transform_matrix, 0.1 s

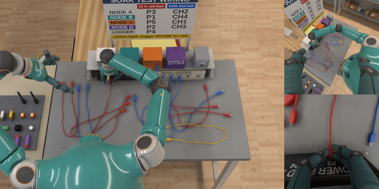R 569 -138 907, 7 2 -100, 18 98 4, 6, tips 0 -14 145, 12 9 147, -12 9 146. L 295 29 1414, 19 -60 -78, -95 -30 0, 126, tips 0 75 145, 12 -74 147, -12 -74 147. Base. Camera -428 -143 2433, 50 -8 -86, -19 -98 -2
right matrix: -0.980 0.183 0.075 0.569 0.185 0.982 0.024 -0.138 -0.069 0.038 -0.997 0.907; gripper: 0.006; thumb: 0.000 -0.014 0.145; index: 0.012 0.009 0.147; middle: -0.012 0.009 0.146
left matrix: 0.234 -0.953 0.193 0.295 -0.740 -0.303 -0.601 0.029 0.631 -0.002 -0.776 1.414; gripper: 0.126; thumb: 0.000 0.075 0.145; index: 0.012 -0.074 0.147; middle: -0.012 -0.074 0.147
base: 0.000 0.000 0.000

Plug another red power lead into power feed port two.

right matrix: -0.977 0.182 0.108 0.577 0.185 0.983 0.018 -0.139 -0.102 0.037 -0.994 0.907; gripper: 0.000; thumb: 0.000 0.011 0.132; index: 0.012 -0.012 0.136; middle: -0.012 -0.009 0.137
